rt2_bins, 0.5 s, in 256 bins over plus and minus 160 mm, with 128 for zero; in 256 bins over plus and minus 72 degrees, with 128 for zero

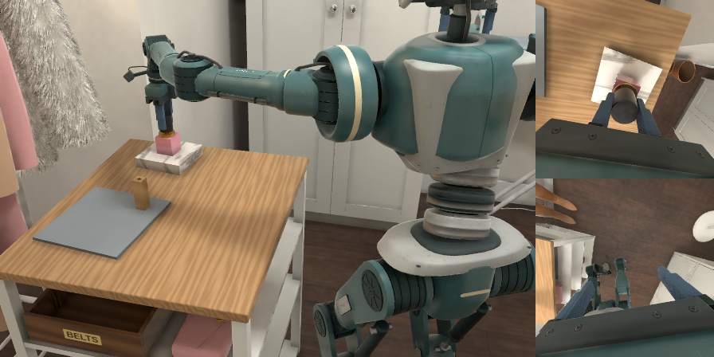R 347 -230 352, 0 0 -100, 0 -100 0, 110. L 541 529 119, 0 0 -100, 89 -46 0, 37. Base. Camera -842 573 700, 85 -21 -49, -24 -97 0

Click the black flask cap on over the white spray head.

0 128 128 128 128 128 128 0 128 128 133 128 128 128 193 128 128 128
